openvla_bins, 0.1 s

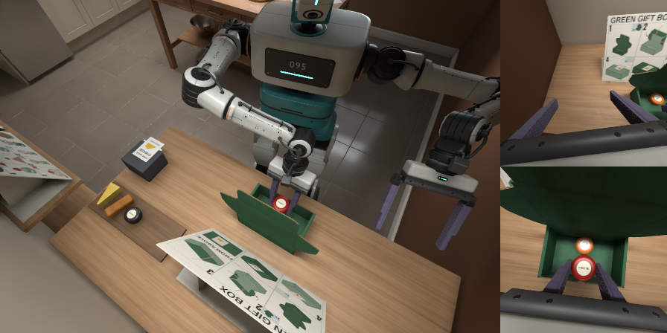R 100 124 813, -12 71 69, -83 -45 32, 56. L 381 159 601, -21 92 33, -93 -29 22, 128. Base. Camera 850, -3 -54 -84

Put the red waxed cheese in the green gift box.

128 134 138 128 128 127 104 128 128 128 128 128 128 255 128 128 128
